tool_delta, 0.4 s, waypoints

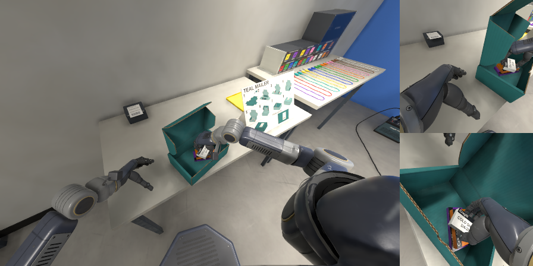R 21 557 382, 6 99 11, -90 0 44, 45, tips 15 16 124, 21 76 125, 4 76 125, -13 76 121, -27 72 110. L -201 515 239, 60 79 14, 23 0 -97, 96, tips 15 12 123, 21 -105 125, 4 -107 125, -12 -107 122, -27 -103 103. Base. Camera 1391, 0 74 67, 100 0 0

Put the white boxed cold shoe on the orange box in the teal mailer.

R500500499500500500501t500499500i500502500m500502500r500502500l500502500 L500500500500500500499t500500500i501498499r500500500l500499499 B500500500
